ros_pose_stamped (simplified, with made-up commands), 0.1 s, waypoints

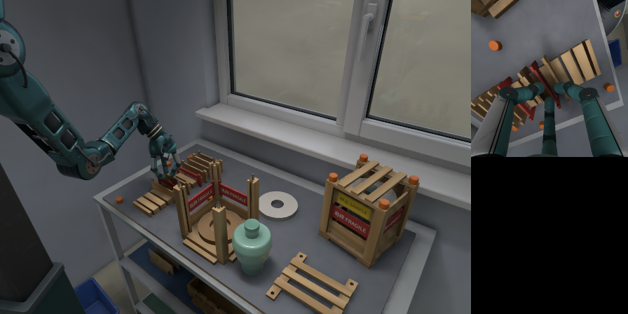R 447 -141 127, -1 0 -100, 1 100 0, 20, tips 0 -19 153, 16 9 153, -16 9 152. Base. Camera -435 -560 775, 83 15 -53, 16 -99 -4
pose: {position: {x: 0.4470, y: -0.1407, z: 0.1270}, orientation: {x: -0.005, y: -1.000, z: 0.001, w: 0.006}}
gripper: {position: 0.0205}
thumb: {thumb_x: 0.0000, thumb_y: -0.0186, thumb_z: 0.1526}
index: {index_x: 0.0157, index_y: 0.0091, index_z: 0.1526}
middle: {middle_x: -0.0164, middle_y: 0.0095, middle_z: 0.1523}
base: {forward: 0.0000, left: 0.0000, turn_left: 0.000}

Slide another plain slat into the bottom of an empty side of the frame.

pose: {position: {x: 0.4497, y: -0.1200, z: 0.0990}, orientation: {x: 0.000, y: -1.000, z: -0.001, w: 0.002}}
gripper: {position: 0.0208}
index: {index_x: 0.0159, index_y: 0.0093, index_z: 0.1527}
middle: {middle_x: -0.0168, middle_y: 0.0093, middle_z: 0.1524}
base: {forward: 0.0001, left: 0.0000, turn_left: 0.000}
